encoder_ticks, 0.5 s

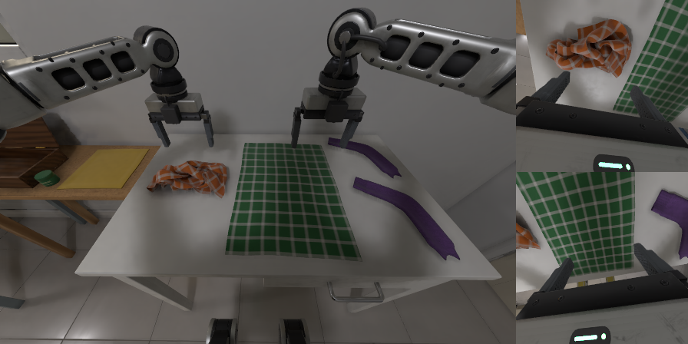R joints 100 35 -88 91 -82 98 -123, 473 -149 348, 0 0 -100, 0 -100 0, 110. L joints 95 37 -86 83 93 -97 47, 510 189 324, 0 0 -100, 0 -100 0, 110. Torso joints 376. Base. Head 0 45. Camera 122 0 594, 71 0 -70, 0 -100 0
3183,2448,1051,3089,1118,3160,649,110,3127,2463,1071,2992,3107,939,2581,110,376,0,0,2048,2049,2557

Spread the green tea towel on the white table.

3162,2427,1029,3067,1030,3082,916,99,3106,2454,1072,3086,3101,957,2678,99,376,0,0,2048,2049,2557
